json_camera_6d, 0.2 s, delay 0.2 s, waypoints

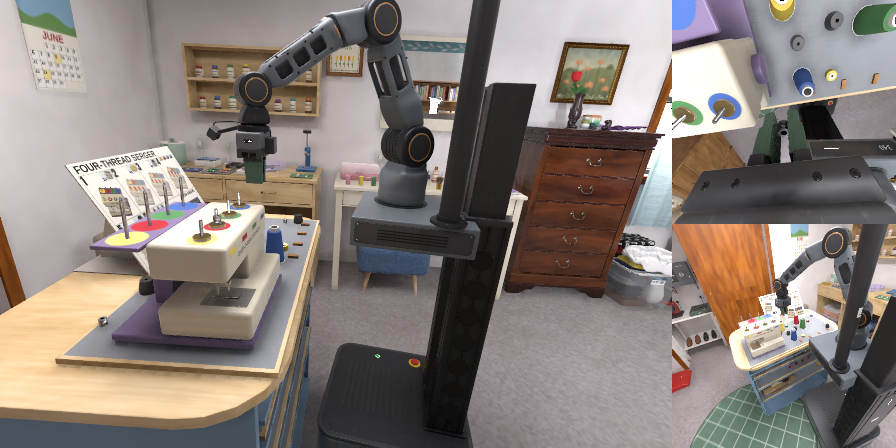R -187 -109 753, -5 94 34, 4 -33 94, 13. Base. Camera 406, 5 -94 -33
{"arm": {"position": [-0.187, -0.109, 0.753], "rotation": [-0.998, -0.057, 0.021, 0.039, -0.334, 0.942], "gripper": 0.013}, "base": [0.000, 0.000, 0.000]}

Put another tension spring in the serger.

{"arm": {"position": [-0.200, -0.103, 0.649], "rotation": [-0.998, -0.054, 0.022, 0.039, -0.330, 0.943], "gripper": 0.000}, "base": [0.000, 0.001, 0.000]}
